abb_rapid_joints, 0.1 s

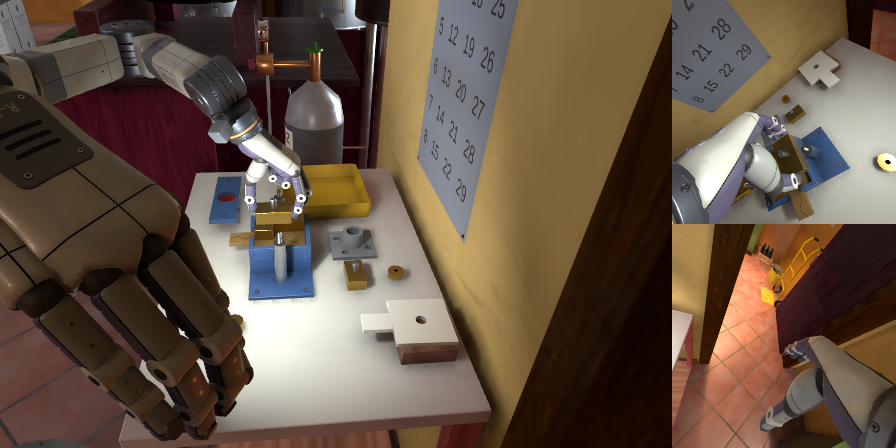R joints 97 13 -57 78 55 -106 52, 623 -35 399, 0 0 -100, 100 0 0, 96, tips 15 -12 123, 21 106 124, 4 106 125, -13 107 122, -28 104 102. L joints 88 94 -86 123 66 -76 60, 431 448 159, -12 -6 -99, -88 -46 13, 56, tips 15 -12 124, 24 -82 125, 7 -82 125, -10 -43 56, -22 -42 51. Torso joints 637. Base. Camera 785 -161 598, -30 77 -56, 92 38 3
T_ROB_R: MoveAbsJ [97.1,12.8,-56.9,78.3,54.9,-105.9,51.7], vmax, fine, tool0;
T_ROB_R: g_MoveTo 96.0;
T_ROB_R: Set_thumb [15.0,-12.0,123.1];
T_ROB_R: Set_index [21.1,105.6,124.2];
T_ROB_R: Set_middle [4.0,106.3,125.3];
T_ROB_R: Set_ring [-12.5,106.7,121.6];
T_ROB_R: Set_little [-28.1,104.4,102.2];
T_ROB_L: MoveAbsJ [88.2,93.6,-86.5,123.4,65.6,-76.1,60.4], vmax, fine, tool0;
T_ROB_L: g_MoveTo 55.6;
T_ROB_L: Set_thumb [14.7,-11.8,124.3];
T_ROB_L: Set_index [23.7,-82.4,125.5];
T_ROB_L: Set_middle [6.5,-82.3,125.4];
T_ROB_L: Set_ring [-10.0,-43.2,55.6];
T_ROB_L: Set_little [-22.1,-42.0,50.6];
Set_torso [636.7];
Set_base [0.0,0.0,0.0];

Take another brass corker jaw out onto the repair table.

T_ROB_R: MoveAbsJ [97.1,12.9,-56.9,78.6,54.9,-106.0,51.9], vmax, fine, tool0;
T_ROB_L: MoveAbsJ [87.5,83.3,-85.5,120.5,63.7,-79.8,66.9], vmax, fine, tool0;
T_ROB_L: g_MoveTo 40.6;
T_ROB_L: Set_thumb [17.8,-52.4,113.4];
T_ROB_L: Set_index [22.6,-61.6,122.4];
T_ROB_L: Set_middle [5.3,-62.5,120.3];
T_ROB_L: Set_ring [-10.2,-43.4,55.5];
T_ROB_L: Set_little [-21.4,-41.1,51.0];
Set_base [0.1,0.1,0.0];
